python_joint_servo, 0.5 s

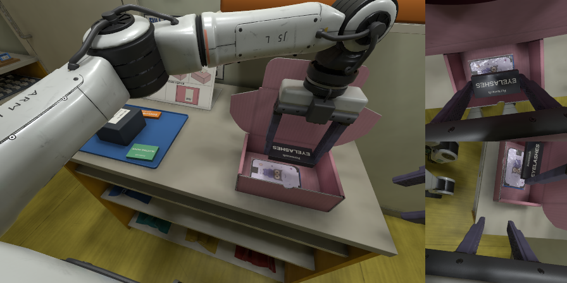R joints 83 73 -53 131 -79 97 -32, 368 -256 951, 25 18 -95, 97 0 25, 50. L joints 102 -5 -87 67 -80 96 -107, 459 -81 911, 0 0 -100, 2 -100 0, 99. Torso joints 247. Base. Head 16 45. Camera 148 23 1218, 68 20 -71, 28 -96 0
right.servo_j([1.450, 1.272, -0.930, 2.287, -1.372, 1.698, -0.553])
right.gripper.move(0.050)
left.servo_j([1.773, -0.084, -1.522, 1.165, -1.398, 1.684, -1.861])
left.gripper.move(0.099)
torso.move(0.247)
base.move(0.000, 0.000, 0.000)
head.move(0.281, 0.787)

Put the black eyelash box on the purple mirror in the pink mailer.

right.servo_j([1.450, 1.273, -0.930, 2.288, -1.371, 1.698, -0.553])
left.servo_j([1.706, -0.072, -1.566, 1.203, -1.445, 1.617, -1.843])
left.gripper.move(0.096)
head.move(0.278, 0.786)
